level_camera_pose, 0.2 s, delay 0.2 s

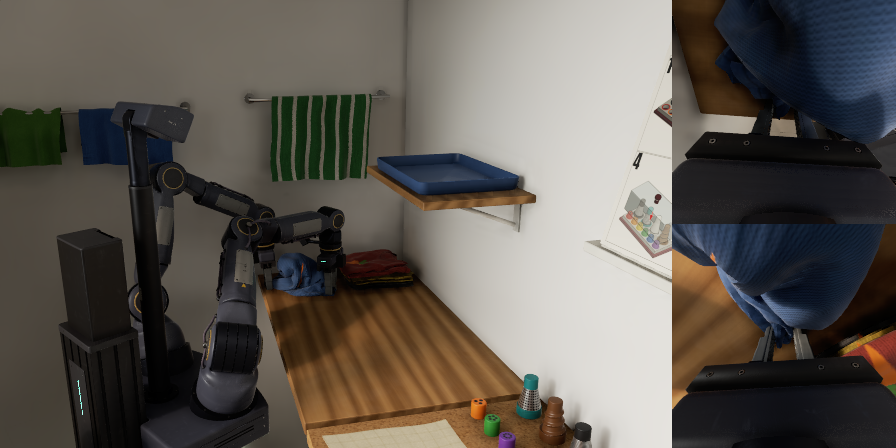R -23 715 1798, 0 100 0, 34 0 94, 26. L -221 717 1850, 6 100 1, 22 0 -97, 30. Base. Camera 729, 0 27 96, 100 1 0
R494679700500600500534500594026 L445679712506600501522500403030 B500500500

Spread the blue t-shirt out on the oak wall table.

R494679700500600500534500594020 L445680712505600501522500403022
